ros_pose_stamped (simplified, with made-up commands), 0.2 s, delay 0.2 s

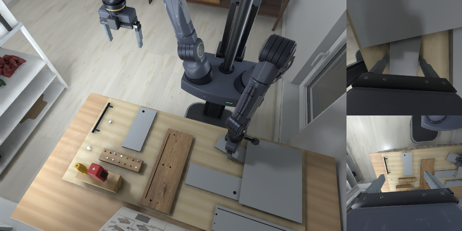R 335 -391 494, 0 0 -100, 0 100 0, 110. L 424 134 26, 6 20 -98, 96 -29 0, 90. Base. Camera 860 -32 988, -48 -17 -86, -30 95 -2
right_pose: {position: {x: 0.3348, y: -0.3913, z: 0.4943}, orientation: {x: 0.000, y: -1.000, z: -0.001, w: 0.001}}
right_gripper: {position: 0.1100}
left_pose: {position: {x: 0.4240, y: 0.1340, z: 0.0258}, orientation: {x: -0.798, y: -0.594, z: -0.084, w: 0.062}}
left_gripper: {position: 0.0897}
base: {forward: 0.0000, left: 0.0000, turn_left: 0.000}

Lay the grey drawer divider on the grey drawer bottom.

right_pose: {position: {x: 0.3348, y: -0.3909, z: 0.4944}, orientation: {x: 0.000, y: -1.000, z: -0.001, w: 0.000}}
left_pose: {position: {x: 0.4315, y: 0.1581, z: 0.0252}, orientation: {x: -0.798, y: -0.594, z: -0.084, w: 0.062}}
base: {forward: 0.0002, left: -0.0002, turn_left: 0.000}
